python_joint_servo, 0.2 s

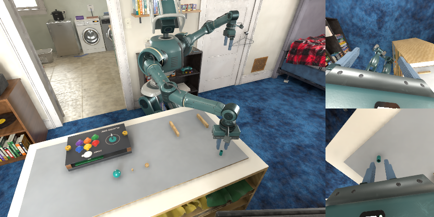R joints 79 41 -72 41 -104 91 62, 595 -439 927, 0 0 -100, -89 -46 0, 26. L joints 128 69 -97 106 112 -113 71, 370 347 1168, 0 0 -100, 50 -86 0, 110. Torso joints 397. Base. Camera 662 -1070 1573, -43 69 -58, 85 52 -2
right.servo_j([1.384, 0.710, -1.250, 0.724, -1.808, 1.592, 1.077])
right.gripper.move(0.026)
left.servo_j([2.237, 1.209, -1.689, 1.858, 1.959, -1.978, 1.243])
left.gripper.move(0.110)
torso.move(0.397)
base.move(0.000, 0.000, 0.000)

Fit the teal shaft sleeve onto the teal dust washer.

right.servo_j([1.374, 0.691, -1.253, 0.692, -1.813, 1.567, 1.064])
